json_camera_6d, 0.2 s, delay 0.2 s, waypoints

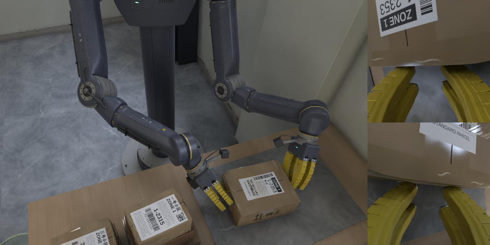R 128 251 982, 56 73 38, 22 31 -92, 31. L 363 205 1023, -22 95 23, -22 -28 93, 31. Camera 957, 2 -65 -76
{"right": {"position": [0.128, 0.251, 0.982], "rotation": [0.795, -0.607, -0.013, 0.223, 0.311, -0.924], "gripper": 0.031}, "left": {"position": [0.363, 0.205, 1.023], "rotation": [-0.951, -0.150, -0.271, -0.222, -0.278, 0.935], "gripper": 0.031}}

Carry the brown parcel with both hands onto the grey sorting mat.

{"right": {"position": [0.131, 0.250, 0.984], "rotation": [0.795, -0.606, -0.011, 0.224, 0.311, -0.924], "gripper": 0.030}, "left": {"position": [0.358, 0.206, 1.023], "rotation": [-0.949, -0.144, -0.281, -0.234, -0.277, 0.932], "gripper": 0.030}}
